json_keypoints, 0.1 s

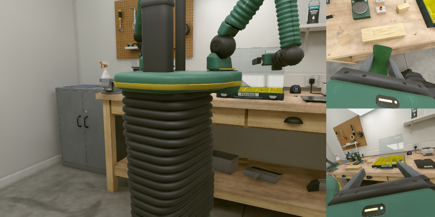R 253 -340 891, 85 52 -7, 52 -85 2, 110. L 351 422 832, 50 -1 -87, -19 -98 -10, 48. Base. Camera -968 -627 879, 79 58 -17, 59 -81 -1
{"right": {"points": [150.6, -401.6, 899.9, 219.3, -284.1, 890.2, 286.7, -395.2, 892.7]}, "left": {"points": [291.7, 422.6, 936.5, 344.8, 388.5, 829.0, 357.4, 454.6, 835.5]}, "base": [0.0, 0.0, 0.000]}

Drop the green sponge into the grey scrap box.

{"right": {"points": [149.9, -402.5, 899.8, 218.6, -284.9, 890.1, 286.1, -396.0, 892.7]}, "left": {"points": [291.1, 422.1, 937.0, 344.5, 388.7, 829.6, 356.8, 453.2, 836.0]}, "base": [14.5, -56.6, 0.008]}
